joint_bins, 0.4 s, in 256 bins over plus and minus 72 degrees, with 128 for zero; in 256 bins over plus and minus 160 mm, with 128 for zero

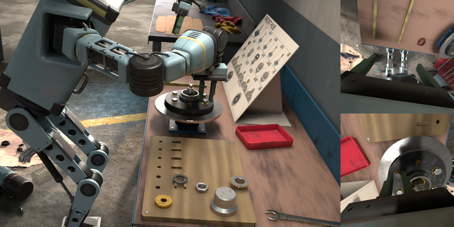R joints 112 46 -76 101 -93 99 -41, 520 -244 107, 0 0 -100, -99 -10 0, 24. L joints 133 56 -88 110 -57 95 -121, 419 226 209, -24 -27 -93, 5 -96 27, 110. Torso joints 380. Base. Camera 346 -1474 654, 4 89 -45, 100 -1 7

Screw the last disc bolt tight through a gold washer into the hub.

128 128 127 128 128 127 45 55 128 128 128 128 128 128 128 255 128 128 128 128
